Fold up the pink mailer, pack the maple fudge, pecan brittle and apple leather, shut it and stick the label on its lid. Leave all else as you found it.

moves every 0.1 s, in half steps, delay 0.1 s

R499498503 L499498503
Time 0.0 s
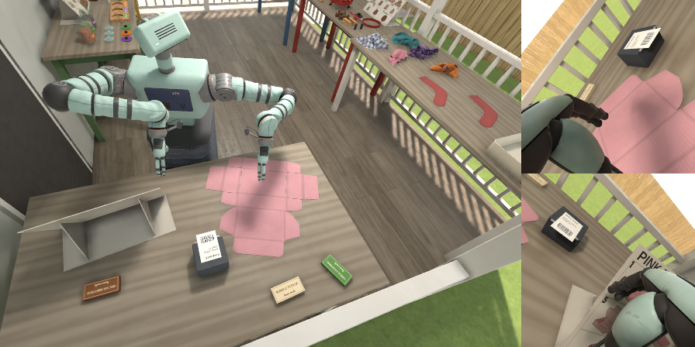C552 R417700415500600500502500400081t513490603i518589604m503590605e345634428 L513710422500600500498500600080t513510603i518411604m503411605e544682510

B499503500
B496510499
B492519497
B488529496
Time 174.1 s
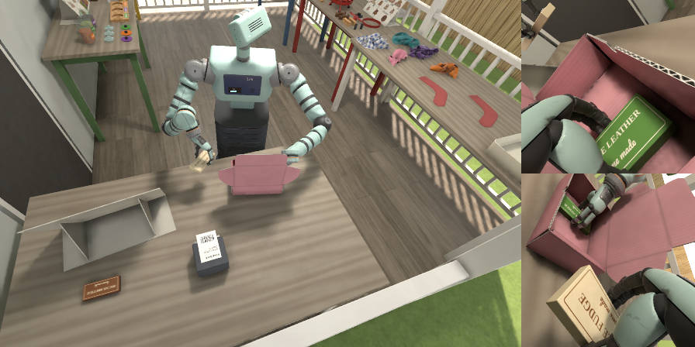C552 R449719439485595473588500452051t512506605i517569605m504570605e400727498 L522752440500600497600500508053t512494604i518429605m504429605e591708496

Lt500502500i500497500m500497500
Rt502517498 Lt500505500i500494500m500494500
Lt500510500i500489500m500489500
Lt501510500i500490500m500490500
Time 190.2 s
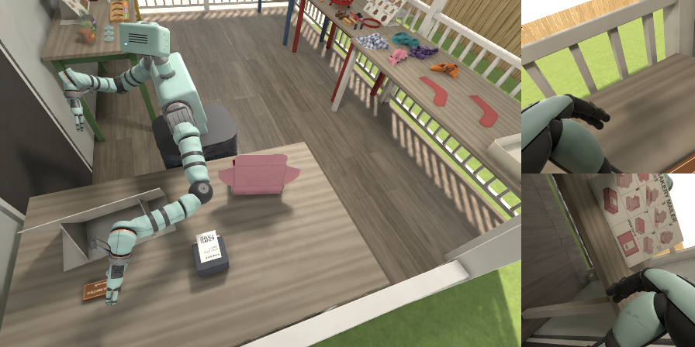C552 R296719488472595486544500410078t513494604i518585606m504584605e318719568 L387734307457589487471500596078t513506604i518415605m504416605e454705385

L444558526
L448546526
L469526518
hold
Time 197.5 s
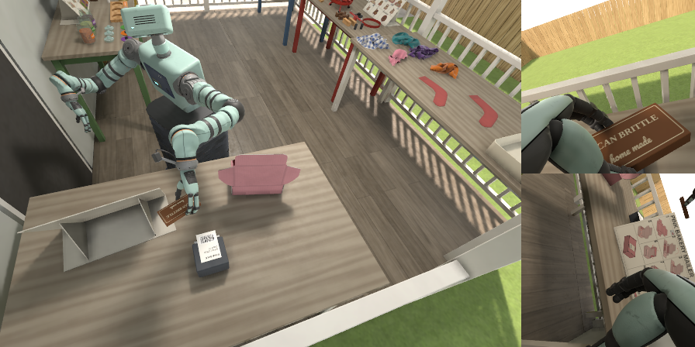C552 R302719484481595476577500436078t513494604i518585606m504584605e289719566 L450674354467589470433500575051t513491604i518428605m505427605e484657448

B489522531
B485529541
B481535550
B477541559
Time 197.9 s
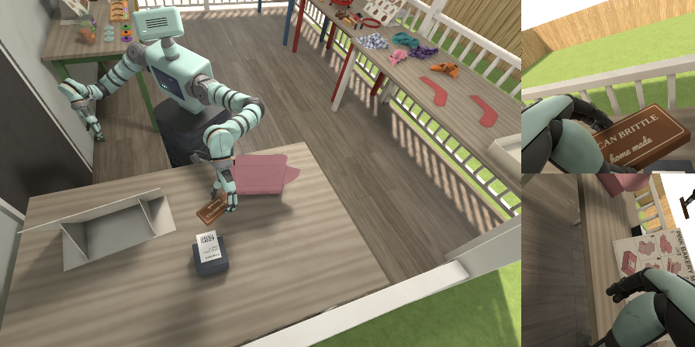C552 R327719468484595473585500447078t513494604i518585606m504584605e303719547 L491674358471589466424500565051t513491604i518428605m505427605e512657456

B475545566
B473547571
B471549574
B470551576
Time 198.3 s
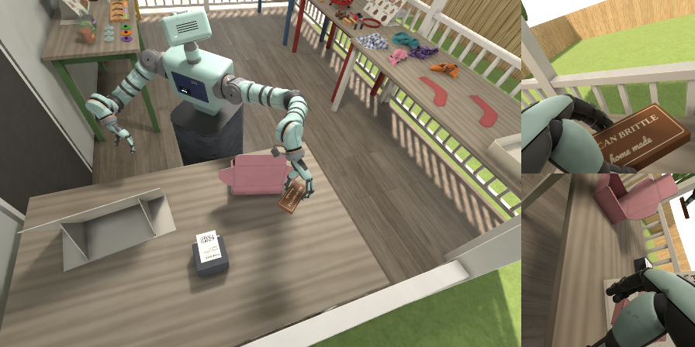C552 R372719448490595471594500467078t513494604i518585606m504584605e332719521 L556674377479589460412500547051t513491604i518428605m505427605e556657477

B471550575
B472549573
B474547569
B476543563
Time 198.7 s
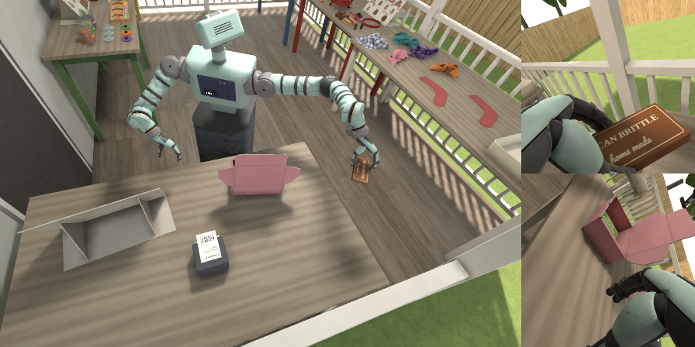C552 R423719439496595469599500489078t513494604i518585606m504584605e367719501 L619675411488589457404500526051t513491604i518428605m505427605e595657509

B478538557
B482532549
B486526539
B489520528
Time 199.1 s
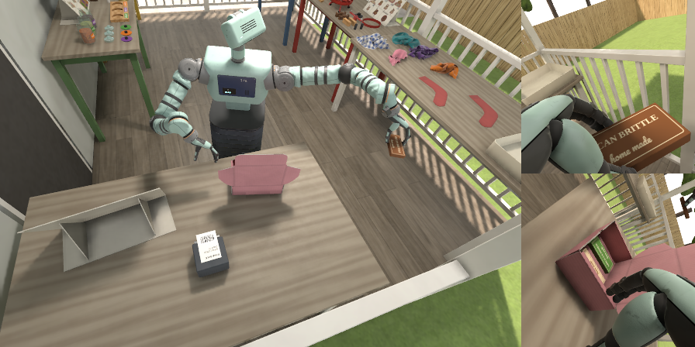C552 R458719440501595469600500504078t513494604i518585606m504584605e393719492 L655674443495589455401500511051t513491604i518428605m505427605e617657535

B494512517
B498504507
hold
hold
